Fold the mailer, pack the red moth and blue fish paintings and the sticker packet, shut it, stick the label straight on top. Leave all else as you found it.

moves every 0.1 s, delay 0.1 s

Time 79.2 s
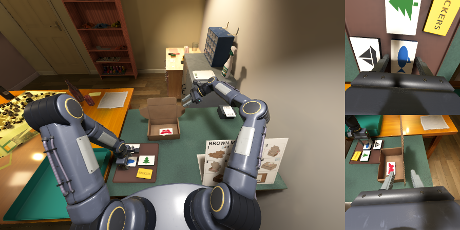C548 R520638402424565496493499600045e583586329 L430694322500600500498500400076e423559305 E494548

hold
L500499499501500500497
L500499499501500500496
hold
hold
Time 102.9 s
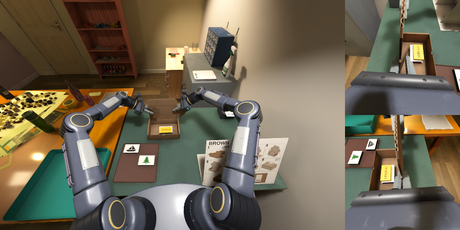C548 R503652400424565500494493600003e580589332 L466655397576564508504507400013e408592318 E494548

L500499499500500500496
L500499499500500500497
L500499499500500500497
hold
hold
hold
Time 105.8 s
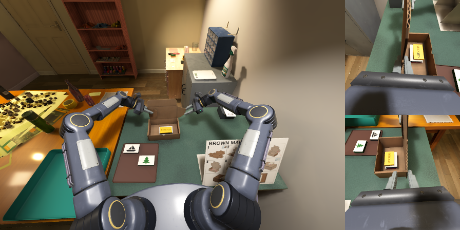C548 R524655394424565500494493600029e593587325 L465655396576564507504507400006e408592318 E494548

R487500478500501491500
R483500481500500491500
R479500486501500490500
R477499491501500490500
R480501491502500493500 L502500497505499500500
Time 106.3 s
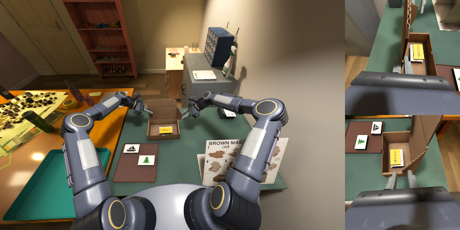C548 R516656386436577502494493600029e586575322 L465655397576564507504506400006e408592318 E494548

R490505489505500497500 L502501492511499501500
R498508487508500500500 L502502488516499501500
R501510488508500501500 L502503487517499501500
R500511488508500501500 L502504487517500501500
R500512489508500500500 L502505487518500501500
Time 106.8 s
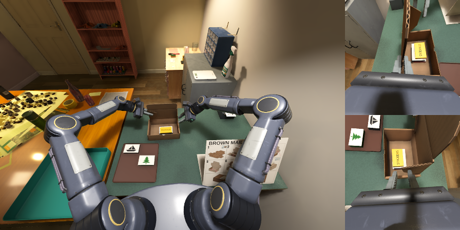C548 R513659381439579509494484598029e588572320 L465655393576562521504527404006e400588311 E494548

R501513490508499500500 L502506486518500501500
R501514491508499501500 L501507487517500501500
R500510493506500501500 L501505490512500501500
L501503494506500500500
R500500498501500500500
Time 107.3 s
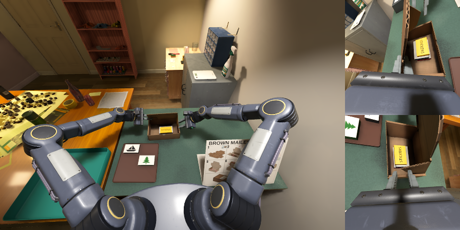C548 R513666376438576520494470595029e592574318 L466658387574555539504555417006e388591302 E494548

hold
hold
R508480501501501495500
R515460503502503490500 L501501499501500500500
R511450503502506484500 L501503495506500500500
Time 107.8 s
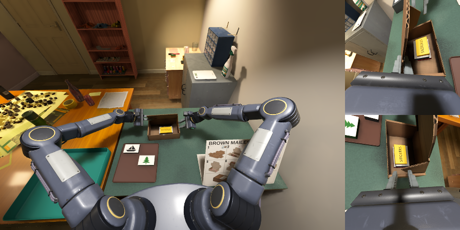C548 R514663376441578521494469595029e591570316 L466658386574554540504556417006e388591301 E494548

R501450502502507480540 L501506492512500501500
R485456500503508479540e447459479 L501508490514500501500
R472465498504508479540e447472487 L501509491514500501500
R462474496504507481540e445483496 L501509491514501501500
R455484495503506484540e445492502 L500509492514501500500
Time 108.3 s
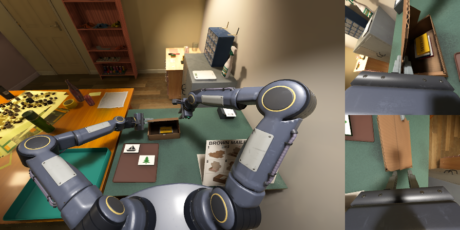C548 R511639377474591531494466594033e567546304 L466661383573546551503572431006e381601297 E494548

R451496495502504488528 L500506495509500500500
R449504494501503491500
R455512491501503494500
R467516488501502497500
R482511491
